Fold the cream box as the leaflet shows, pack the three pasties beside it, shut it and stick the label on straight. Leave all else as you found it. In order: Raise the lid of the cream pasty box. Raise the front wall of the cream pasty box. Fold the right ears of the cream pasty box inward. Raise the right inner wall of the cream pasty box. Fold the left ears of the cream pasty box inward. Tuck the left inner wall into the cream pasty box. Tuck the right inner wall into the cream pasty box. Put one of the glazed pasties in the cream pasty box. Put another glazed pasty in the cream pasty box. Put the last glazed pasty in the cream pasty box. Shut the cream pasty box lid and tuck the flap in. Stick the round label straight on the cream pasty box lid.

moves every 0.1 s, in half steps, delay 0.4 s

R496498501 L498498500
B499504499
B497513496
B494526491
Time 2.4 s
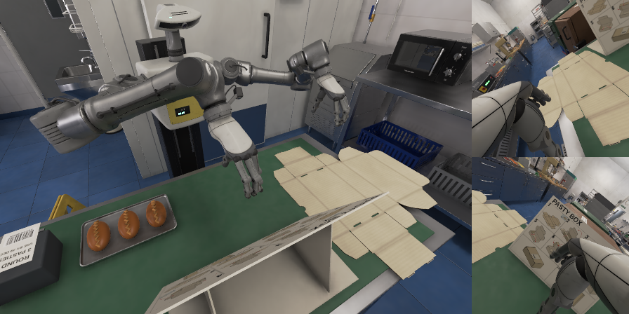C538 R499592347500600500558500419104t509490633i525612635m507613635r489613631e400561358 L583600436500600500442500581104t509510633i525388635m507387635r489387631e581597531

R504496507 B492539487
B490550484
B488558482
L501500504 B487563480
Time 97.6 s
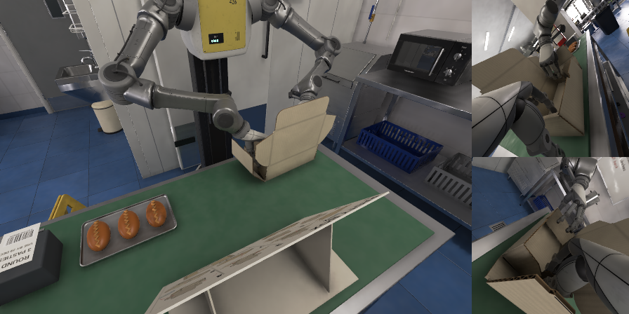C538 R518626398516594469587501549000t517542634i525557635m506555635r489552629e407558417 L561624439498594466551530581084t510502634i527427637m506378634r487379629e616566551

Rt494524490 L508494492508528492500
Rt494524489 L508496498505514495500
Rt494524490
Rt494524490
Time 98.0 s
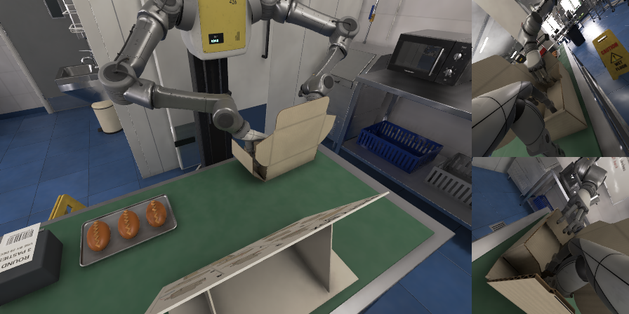C538 R518626398516594469587501549000t517542634i525557635m506555635r489552629e406558417 L561624436497596474572520566084t510502634i527427637m506378634r487379629e623544534

Rt494524490 Lt500499500i499501499m501502500r500502500
Rt494524489 Lt503483500i498497498m501516502r501512503
Rt494524489 Lt505469501i498499499m501519503r501518504
Rt494524489 Lt504473500i498507499m501519502r500518504
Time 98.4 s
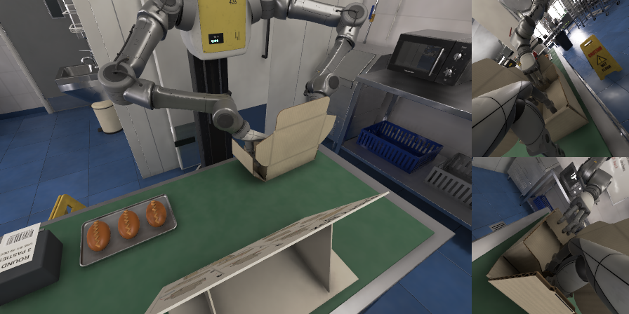C538 R518626398516594469587501549000t517542634i525557635m506555635r489553629e406558417 L562623436497597476579516559084t510502634i527427637m506378634r487379629e623531524

Rt494524490 Li498512499m500518500r500518502
Rt494524490 Li498512498m500517499r500518501
Rt494524490m500497498 Lt500498500i499514497m500515500r501518499
Rt494524490i497486494 Li500513497m500513500r500518498
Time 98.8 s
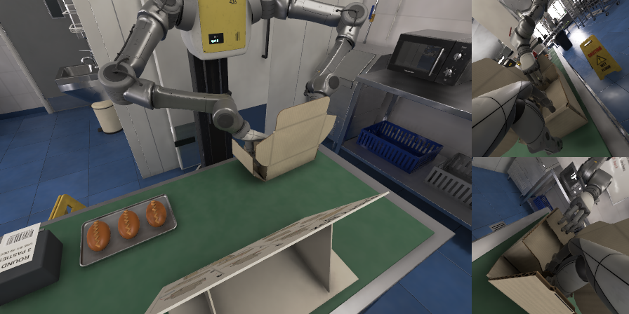C538 R518626398516594469587501549000t517543633i525557635m506555635r489553629e406558417 L562623436497597477579516559056t513481635i525424636m507394637r488393633e623531524

Rt494524490 Li501510497m500513500r500515498
Rt494524490 Li501505498m499512499
Rt494524490 Lt500498499i501499498
Rt494524490 Li500494499
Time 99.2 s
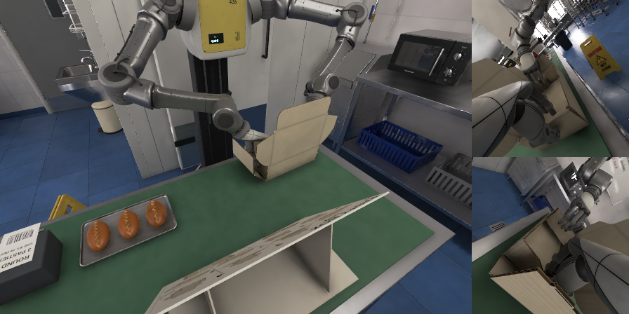C538 R518626398517594469587501550000t517542634i525557635m506556635r489554629e406558417 L562623436497597477579516559032t515472634i524432635m507415637r489416633e623531524

Rt494524490 Li498491500
Rt494524490 Lt500498499i497491502
Rt494524490 Lt500499500i497496502m501502499
Rt494524490 L500502500503500497500i500502501m501503498
